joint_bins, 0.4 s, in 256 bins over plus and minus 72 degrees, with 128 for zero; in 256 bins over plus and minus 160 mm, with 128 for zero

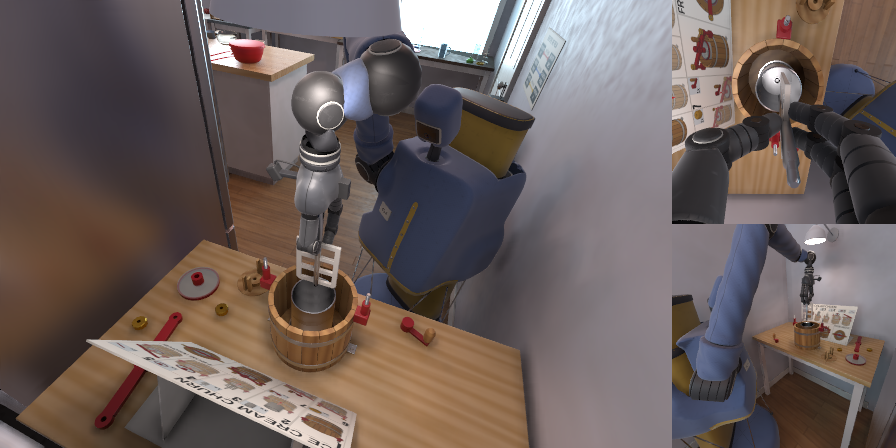R joints 158 -8 -120 81 -71 75 -51, 587 213 330, -6 -5 -100, -76 -64 7, 4, tips 0 -13 176, 15 13 177, -15 13 177. Torso joints 320. Base. Camera 810 578 738, -44 -62 -65, -85 52 8

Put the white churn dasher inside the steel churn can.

126 129 130 129 127 125 132 0 128 128 128 128 128 128 128 128 128 128 128 128 128
